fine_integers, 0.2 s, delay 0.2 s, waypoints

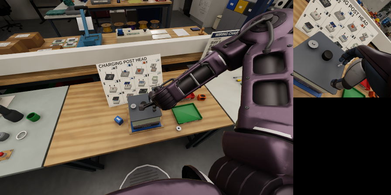R 413 -114 205, 0 0 -100, 100 -5 0, 47, tips 13 9 104, 20 69 105, 5 69 106, -8 34 55, -18 33 48. Base. Head -13 52. Camera 125 -18 647, 61 -14 -78, -22 -98 0
41339,-11368,20518,-22708,-21682,-48,4717,1270,936,10428,2001,6926,10513,526,6901,10553,-824,3374,5486,-1835,3318,4813,0,0,0,-2209,8990

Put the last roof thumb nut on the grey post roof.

37385,-18692,15595,-19228,-24791,-88,4797,1309,963,10429,1999,6940,10497,520,6969,10573,-824,3377,5505,-1748,3318,4994,8,27,-1,-2202,8993
